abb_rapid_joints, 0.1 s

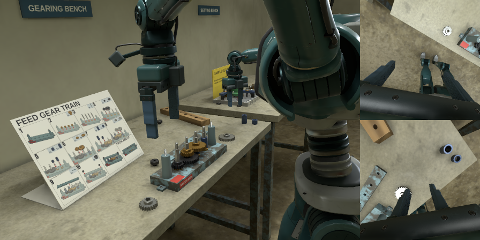R joints 103 102 -110 104 -94 83 -130, 303 -541 136, 0 0 -100, -74 -67 0, 43. L joints -14 129 27 129 -55 74 -132, 324 261 307, 0 0 -100, 0 -100 0, 110. Torso joints 484. Base. Camera 97 792 492, 32 -90 -30, -94 -32 -6
T_ROB_R: MoveAbsJ [103.1,102.3,-110.5,104.2,-94.4,83.3,-129.6], vmax, fine, tool0;
T_ROB_R: g_MoveTo 43.4;
T_ROB_L: MoveAbsJ [-14.1,128.6,26.8,128.8,-55.0,73.6,-132.4], vmax, fine, tool0;
T_ROB_L: g_MoveTo 110.0;
Set_torso [483.8];
Set_base [0.0,0.0,0.0];

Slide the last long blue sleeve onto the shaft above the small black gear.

T_ROB_R: MoveAbsJ [101.1,103.1,-109.5,95.1,-93.4,82.0,-135.9], vmax, fine, tool0;
T_ROB_L: MoveAbsJ [-14.2,128.7,26.9,128.8,-55.0,73.5,-132.3], vmax, fine, tool0;
Set_base [0.0,-0.1,0.0];
